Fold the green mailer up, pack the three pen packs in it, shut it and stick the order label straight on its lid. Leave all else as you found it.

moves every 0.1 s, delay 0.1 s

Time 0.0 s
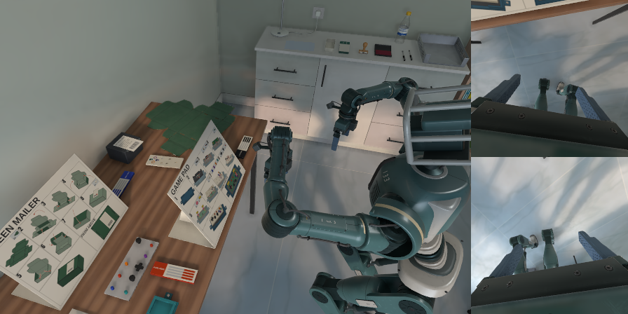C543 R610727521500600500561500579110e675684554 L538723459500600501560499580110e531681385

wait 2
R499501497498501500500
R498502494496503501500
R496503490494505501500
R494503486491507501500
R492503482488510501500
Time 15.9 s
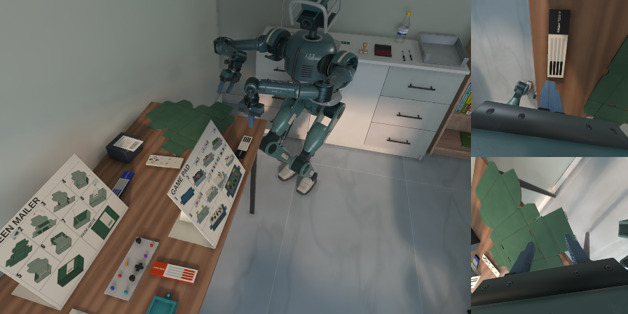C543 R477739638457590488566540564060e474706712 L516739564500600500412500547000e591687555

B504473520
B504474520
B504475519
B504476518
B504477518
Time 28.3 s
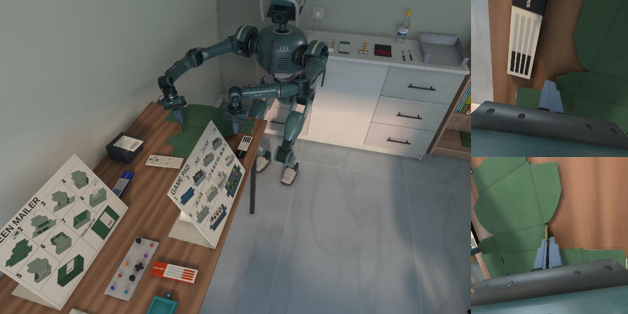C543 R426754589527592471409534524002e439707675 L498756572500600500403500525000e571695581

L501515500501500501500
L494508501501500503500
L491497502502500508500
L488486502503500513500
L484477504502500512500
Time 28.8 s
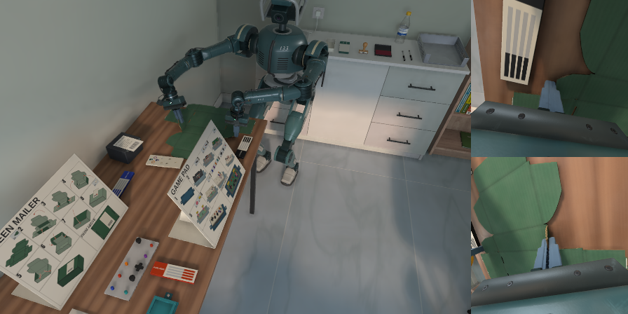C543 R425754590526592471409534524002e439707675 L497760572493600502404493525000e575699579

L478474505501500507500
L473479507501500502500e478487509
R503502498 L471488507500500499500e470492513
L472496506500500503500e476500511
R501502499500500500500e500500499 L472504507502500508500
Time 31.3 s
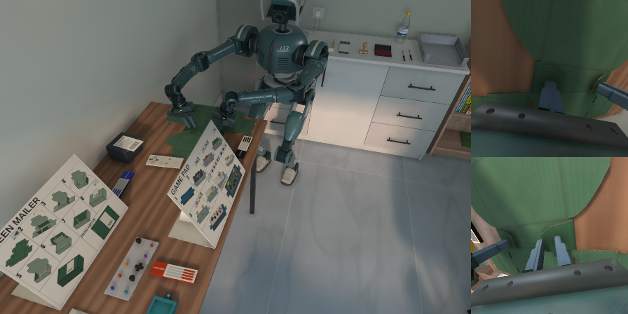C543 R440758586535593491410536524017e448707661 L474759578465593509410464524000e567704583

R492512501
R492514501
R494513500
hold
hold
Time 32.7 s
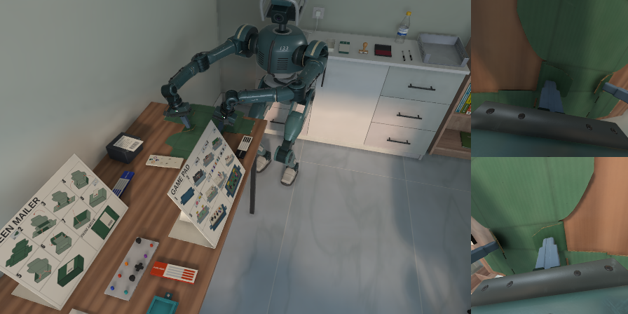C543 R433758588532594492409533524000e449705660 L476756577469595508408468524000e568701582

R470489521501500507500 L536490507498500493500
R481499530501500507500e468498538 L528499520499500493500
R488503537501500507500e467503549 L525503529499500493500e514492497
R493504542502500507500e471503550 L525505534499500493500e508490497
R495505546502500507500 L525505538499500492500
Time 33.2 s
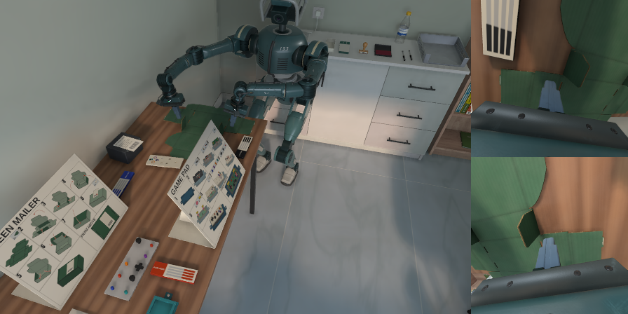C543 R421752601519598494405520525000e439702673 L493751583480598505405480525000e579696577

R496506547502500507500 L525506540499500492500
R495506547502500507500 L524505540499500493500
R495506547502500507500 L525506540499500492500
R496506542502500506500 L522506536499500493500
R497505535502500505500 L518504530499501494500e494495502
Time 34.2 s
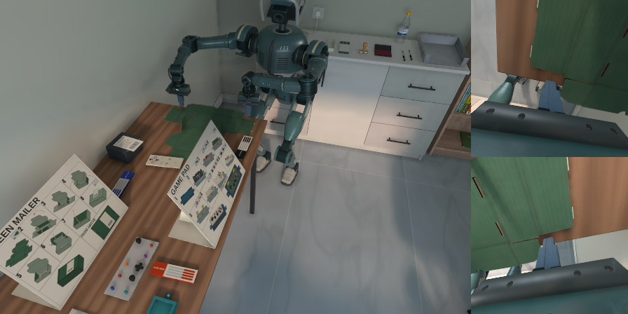C543 R419761637500600500404500526000e429704711 L513759613500600500403500525000e579693578

R500507500
hold
hold
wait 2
R503504500 L494503500
R506502499 L488501500500501499500
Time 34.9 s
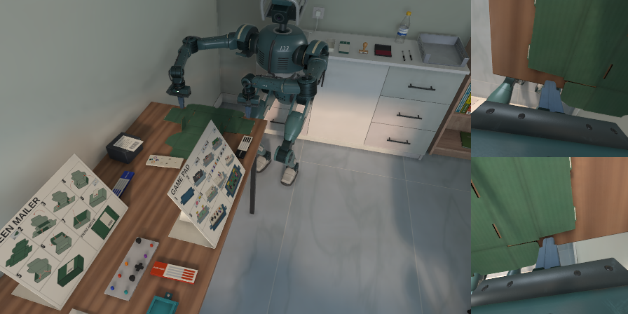C543 R419762637500600499404500526000e429704711 L513761613499600500403500525000e579695578

R511503498 L483502501
R514503498 L485502503
R511501498500500499500 L491501502
R506499498 L495498501
R506495498 L494494501
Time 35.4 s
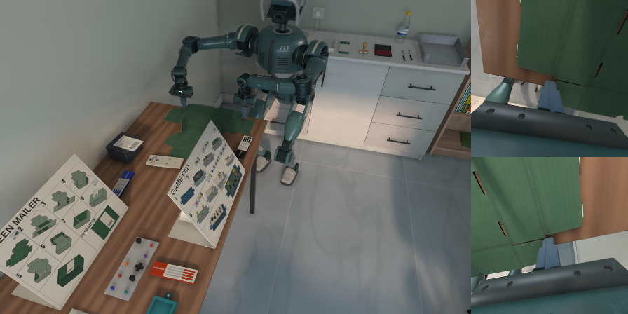C543 R422762636498600500404499527000e429704711 L509761613502600500403502526000e574695580

R506491498 L494490501
R508489497 L493488501
R508488497 L492487502
R509487497 L492486502
R509489497 L492487502
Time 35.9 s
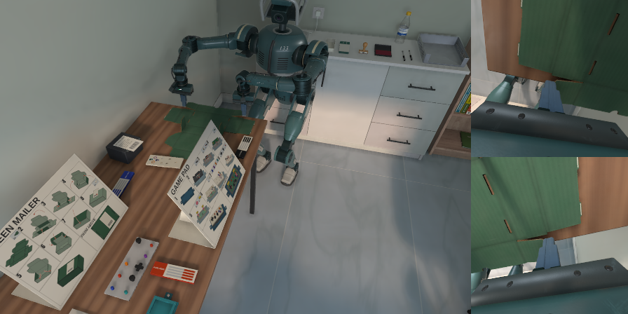C543 R423758636498600500404498527000e429703710 L507757614502600500404502526000e573693580

R503498499 L498497500
R496508500 L505507498
R492516501e500502501 L509515498
R493519501e500502501 L509518498
R499515500500500499500 L503514499e502504499
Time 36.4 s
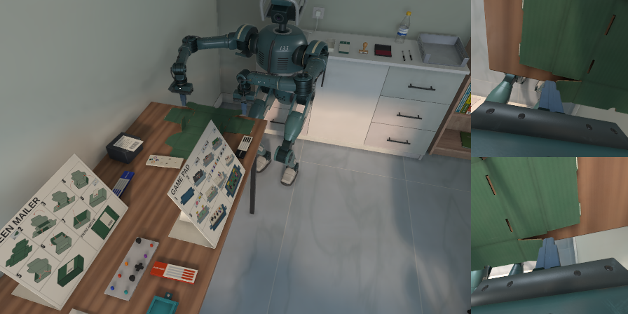C543 R422758636500600500404500526000e429703710 L508757613501600500404501526000e574693579

R506508499500500497500 L497508501
R509496498498500492500 L496504501
R511486498497500487500
R516478496497500489500
R521476495498500493500
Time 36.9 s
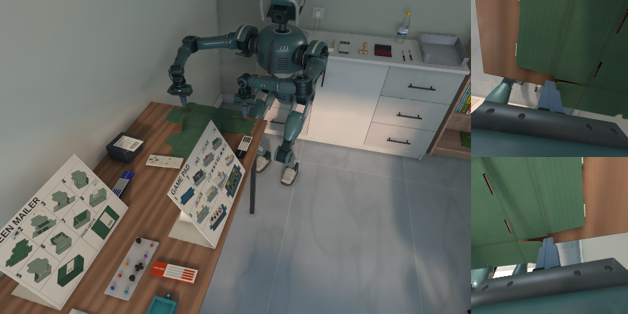C543 R424759636510599497404511527000e429703711 L509761613501600500404501526000e574695579

R527480494500499498500
R529488493501499501500
R528496493499500498500
R528503494498500492500
R525512495498500490500
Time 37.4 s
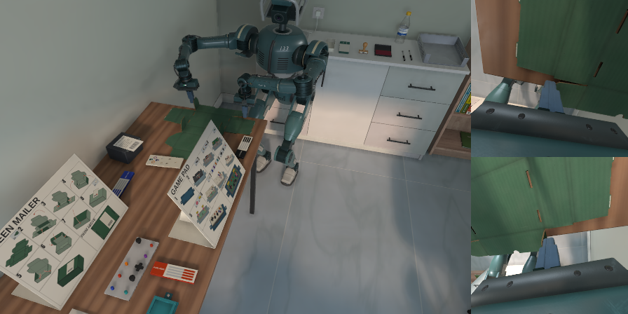C543 R437751632516599495405516526000e429702709 L509761613501600500404501526000e574695579

R521518495498500491500
R514520496498500492500 L497501500500500502500
R508518498499500493500 L495500501501500504500
R504515499499500494500 L493494501502500508500
R502512499499500496500 L491485502503500512500
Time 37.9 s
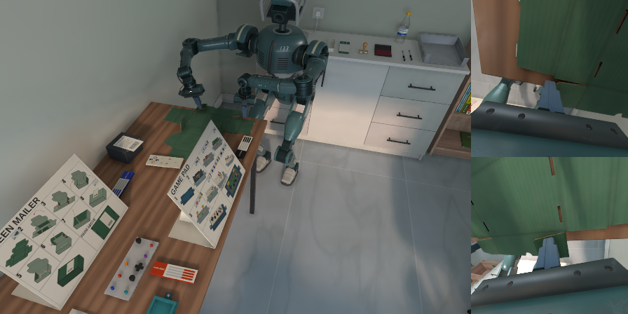C543 R447759630531595491409532525000e430707709 L508761613498600500404498526000e575695579

R501509500499500498500 L485478503503500512500
R501508500500500499500 L479476505502500507500
L474480506501500501500
L472487506
L471496506501500503500
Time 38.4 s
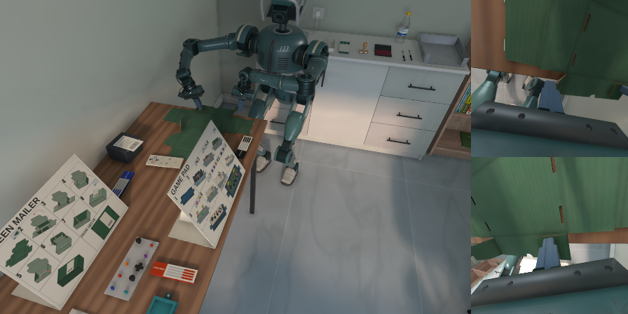C543 R447760630534593490410536525000e430708709 L500751616485599504405484526000e575693579

L471504506501500508500e486505506
Re500499499 L474513505502500509500e491509504
L479518504502500508500
L486520503502500508500
L491519502502500507500
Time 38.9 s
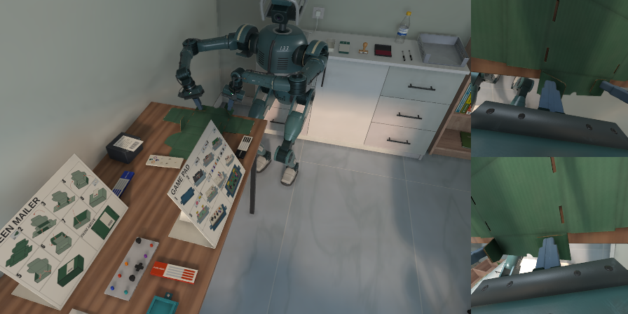C543 R447760630534593490410536525000e430707709 L486754619474596507407473525000e568696582

L496516501502500506500
L498512500501500504500
L499508500
hold
hold
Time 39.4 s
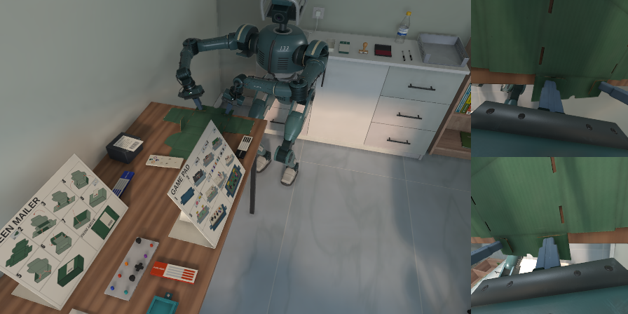C543 R447760629534593490410536525000e430707709 L484759620465593509410464525000e570701581

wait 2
R496498503500500502500 L502500501499506498500
R490488506500500504500 L504493501497512496500
R480482508499501505500 L507487501495515495500
R475480507498501506500 L509482501494517496500
R470486502499500507500 L514485499494518495500
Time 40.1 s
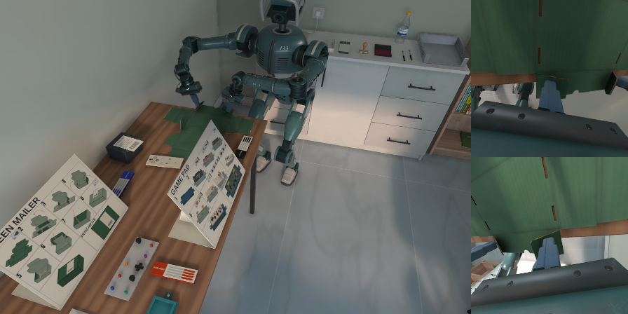C543 R441755632529595489408531525000e430705712 L486755620472595509414470542000e569699582

R470492494499500507540 L518490496494518495500
R477497481499501507540 L520493495494518495500
R488501472499501507540 L520495495494518495500e508490497
R499502468499500507540 L520498495494518495500e507489498
R508502469498500507540e503497474 L519502496495517495540
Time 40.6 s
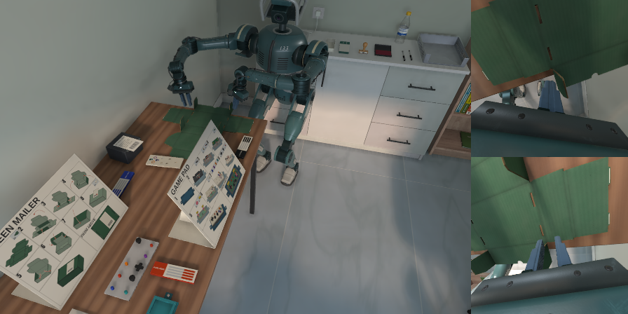C543 R430752624516598487405519526026e430704707 L496751618482598506432484571000e572693581

R518502474498501507540 L512503498496518496540
R525502480498501506540 L504502500497519497540
R529503484499501506540 L500502501498519497540
R530503485499500506537 L500501501498519497540
R530505486498500506500 L500501500498519498540
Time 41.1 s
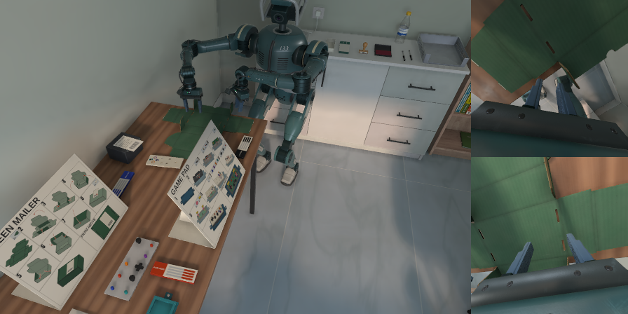C543 R441753612504599485404508526071e431703695 L500752617490599504460492591033e572691581

R529509487498501505500 L499501500498519498540
R523511490499501504500 L499502501498518498536
R517511493499500503500 L499502502499519497500
R509511496500500502500 L499502501499519497500
R503511499500500501500 L499501501498519498500
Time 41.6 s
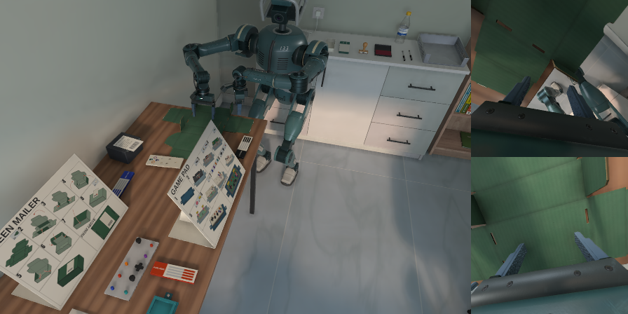C543 R453758606496598483404500527095e433705687 L500752618496600503494497600078e569692582

R500511500500500501500 L499501501498519498500
R500512500500500502500 L498502501498518498500e493496504
R500513500e501502498 L494503502498513498500
R500518500501500502500e501502498 L489503502499508499500
L491503501500504500500
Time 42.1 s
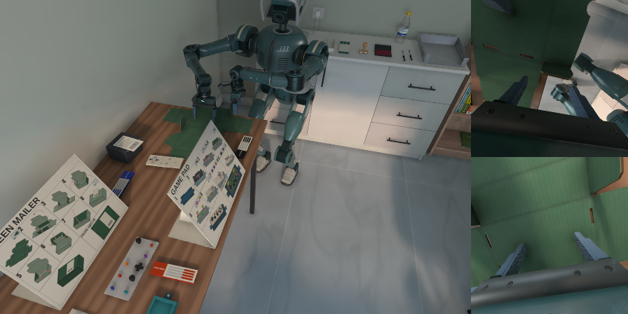C543 R453761605494598482404499527094e434706686 L498753619500600500524500597082e565691584

R500519501
hold
L499500499
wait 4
L499501498
L498501497
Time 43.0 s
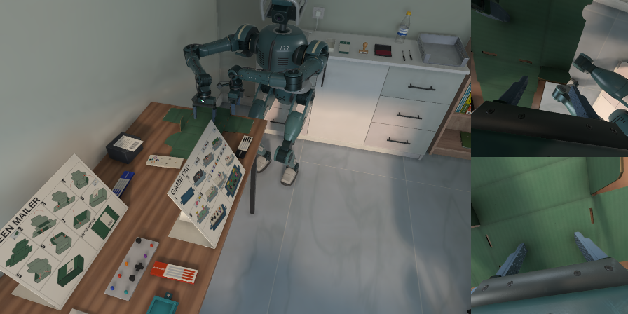C543 R453761605494598482404499527094e434706686 L496753620499600500526500597082e563692585

hold
hold
hold
L488502503500499499500
L479502506500498499490
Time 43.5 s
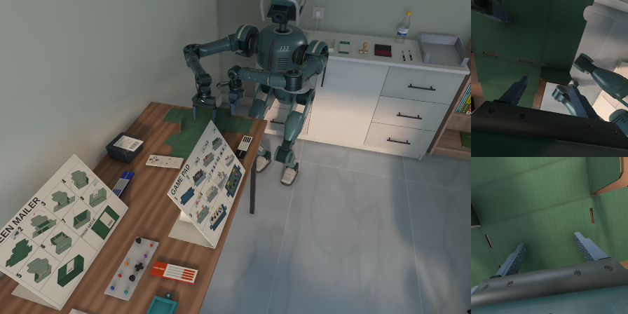C543 R453761605494598482404499527094e434706686 L496753619500600500526500597082e563692585

L482501502
L492501495
L497501491
L498499490
L497496489
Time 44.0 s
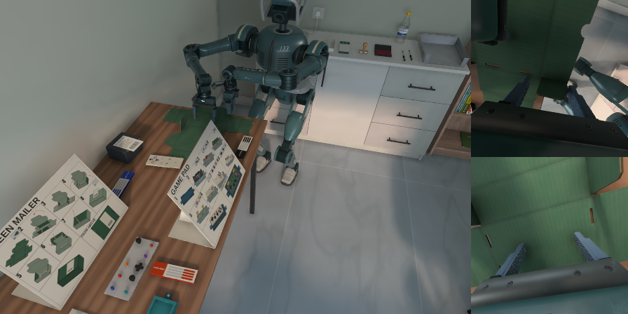C543 R453761605494598482404499527094e434706686 L490753620500600500524500597073e558693589

L496493487
R499519502503499502500 L496492485
R499519503 L496492483
L495492481
L495492479
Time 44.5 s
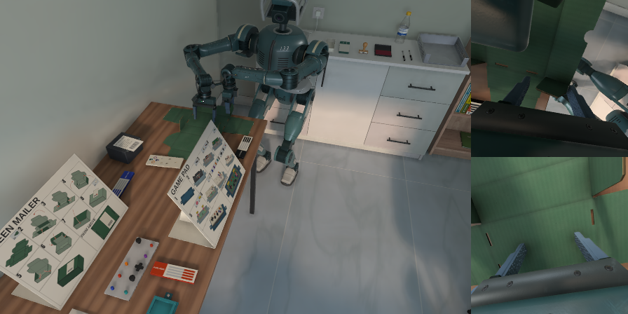C543 R453761604493598481404499528094e434706685 L489749615501600502525498597074e558691589

L495494477
L495497477
L495500477
L495503477
L495506479
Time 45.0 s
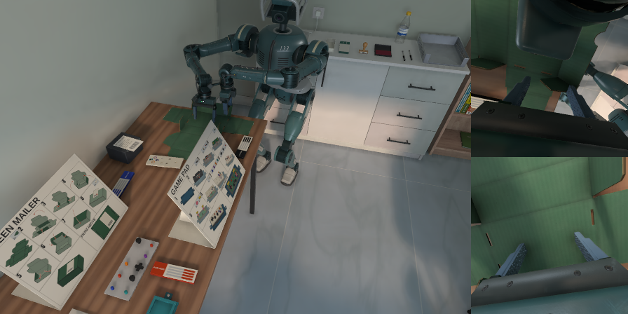C543 R453761604493598481404499528094e434706685 L486744606500600502525498597073e559690588

L496508481
L496510483
L497511485
L498511491
L499509496
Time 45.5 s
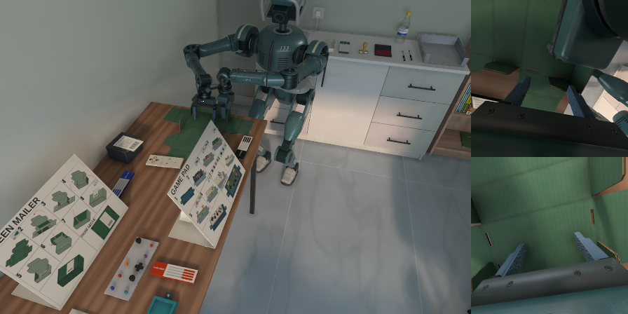C543 R453761604493598481404499528094e434706685 L484745599500600502524498597072e558691589

hold
hold
hold
R499504508503499501500
R500488513
R500470513501499500500
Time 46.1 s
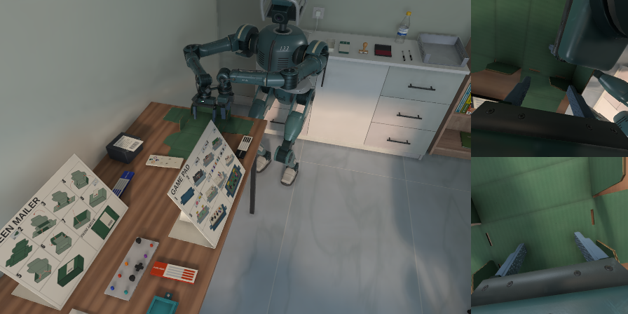C543 R453761606494598482404499528095e434706686 L484746598500600502524498597072e558691589

R501457513500500499500
R503464521
R505475528
R506487529
R506499525
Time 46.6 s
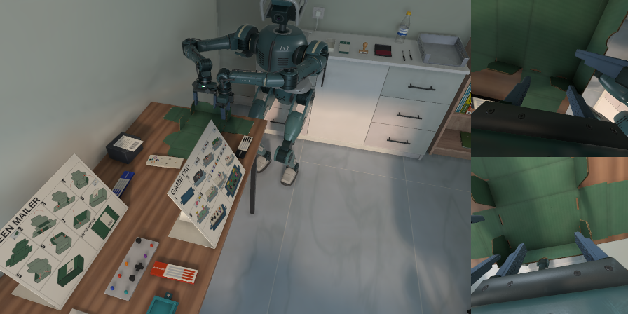C543 R455744616495598483404500528095e431700694 L484746598500600501524499597072e558691589

R504509515
R501515505501501501500
R499517498501501502500e501502496
R499517495501500502500 L500505498499500500510
R499518496 L498498490e497494502
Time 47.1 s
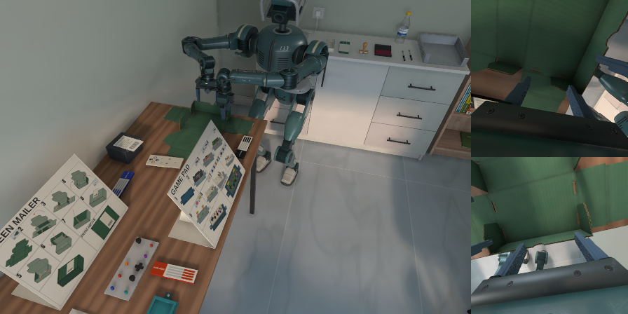C543 R457746623493598483404498528095e430700699 L484746598500600501524499597072e558691589

L494492479
L491490462499502500500
R500518499 L489496452499503500500
L489508455500502500500
L491518463500501500500
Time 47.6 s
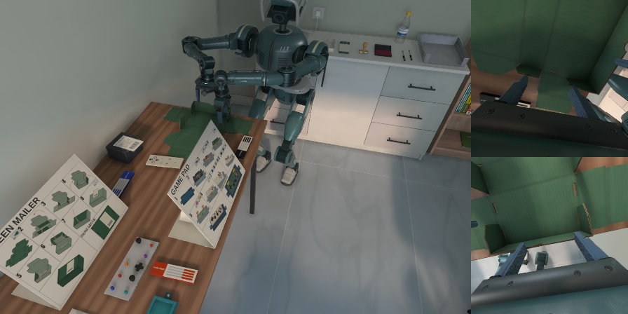C543 R457746622493598482404499528095e430700699 L480743584500600500527500596082e554690592

L495527477
L498530491499501500500
L499521498
hold
hold
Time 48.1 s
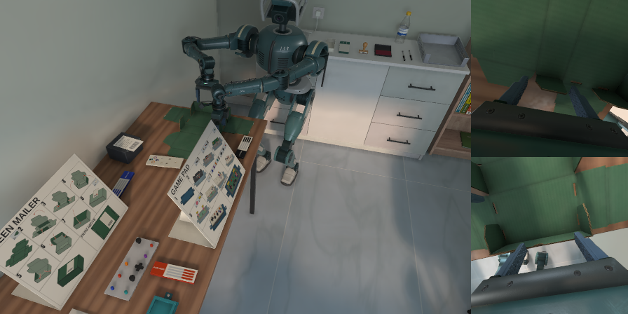C543 R457746622493598482404499528095e430700699 L478754574500600500528500596082e549697596

hold
hold
L498502504501500500490
L498502508501501500500
L499501509
L500500507e504493497
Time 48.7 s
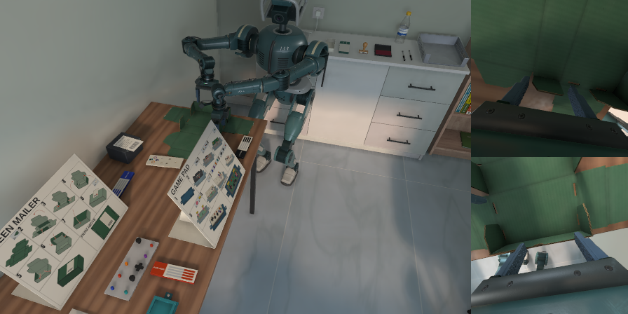C543 R457746622493598482404499528095e430700699 L478754576500600500529500596072e550697595

L501497509e504492496
L502494511e504495495
L502493514
L502493516
L502494518
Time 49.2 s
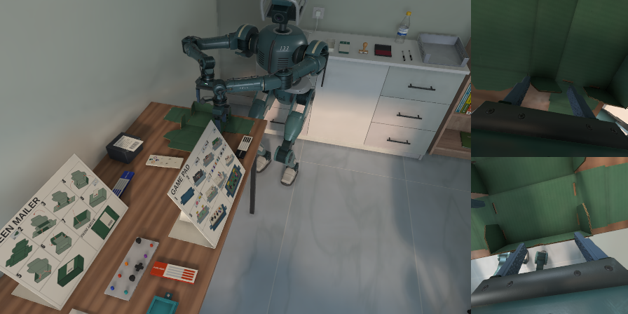C543 R458746622494598483404499527094e430700698 L479750579499600498528502596073e553694593

L503495520
L503497521
L503499521
L504502521
L504504520
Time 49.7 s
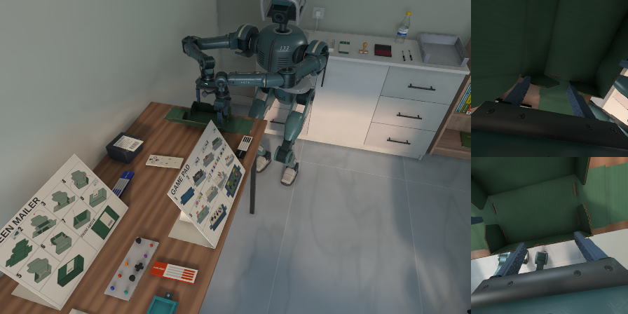C543 R458746622494598482404499527094e430700699 L481745587499600498528502596073e556691590

L504507519
L503509516
L503510514e500500499
L502511512e502501499
L501509507
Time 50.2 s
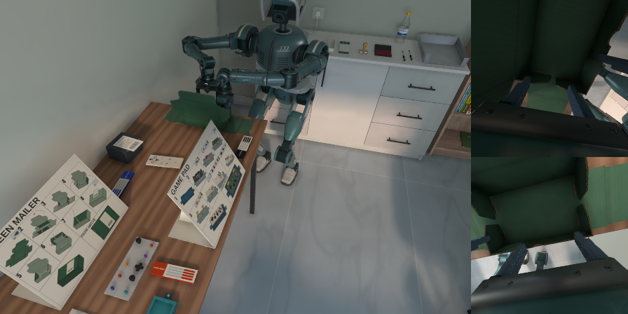C543 R458746622494598482404499527094e430700699 L484745596499600498529502596072e558690589

hold
hold
L499507500
hold
hold
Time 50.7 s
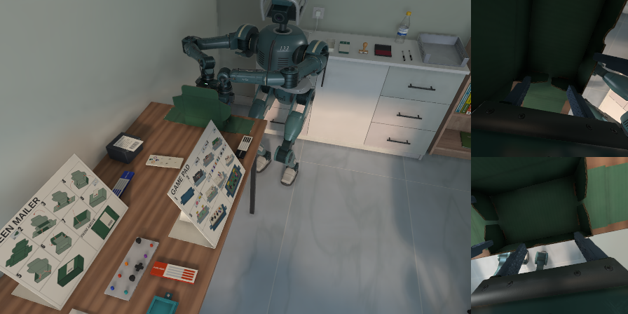C543 R458746622494598482404499527094e430700699 L484746598499600499529501596072e558690589

R493503499501502502500
R484491498501502502460 L499508500
R467488496499502502460
R454493495498501501460
R448499494498500500460
R447500494498500500460
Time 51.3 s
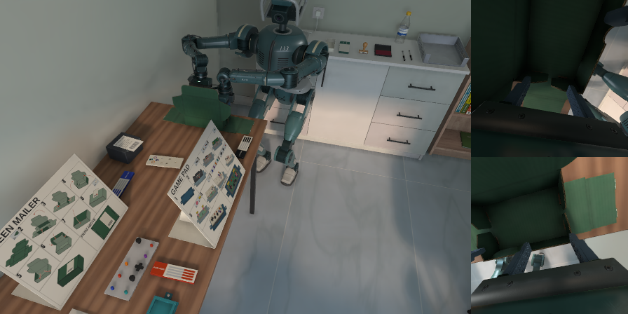C543 R445743621492598482404498528072e430699702 L484746598500600499529501596072e558690589

R447500495498500500460
R447502495498500500460e499497504
R449509496498500500460 L500512499
R452516498498500500464 L500515499
R454525499498500500500 L500516499
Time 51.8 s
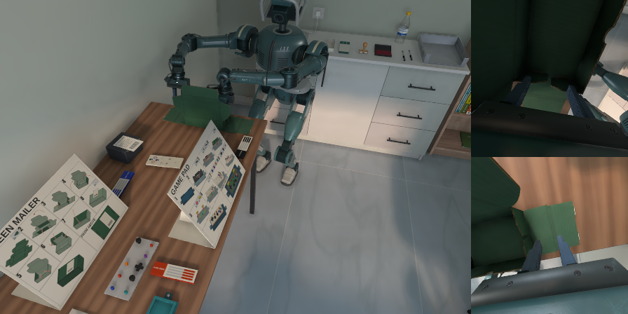C543 R417743620493597478404499528027e429699705 L484746598500600499529501596072e558690589

R458530500498500500500
R464528500498500500500
R473522499
R485513499
hold
